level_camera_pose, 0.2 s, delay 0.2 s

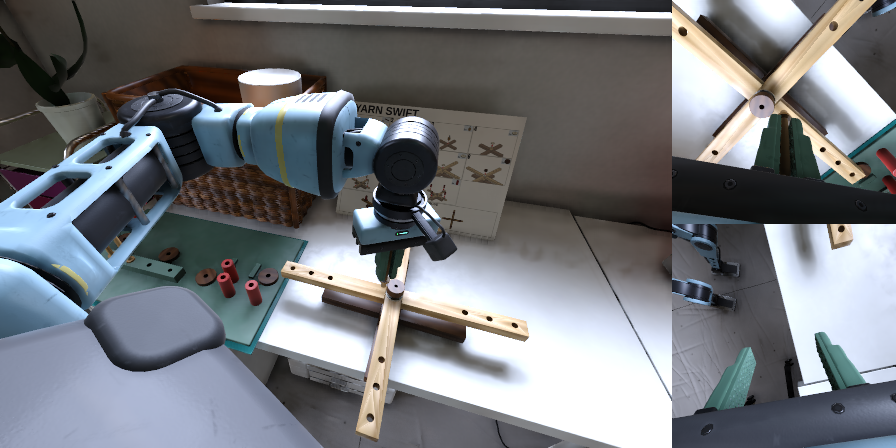R 415 332 88, -34 93 11, 31 0 95, 62. L 83 365 297, 0 100 -1, -98 0 -21, 8. Base. Head 39 41. Camera 513, 0 66 75, 100 0 0
R604583272466593511531500595062 L521591324500600499402500479008 B500500500 E500500

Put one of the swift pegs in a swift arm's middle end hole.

L545593319501600499402501483000
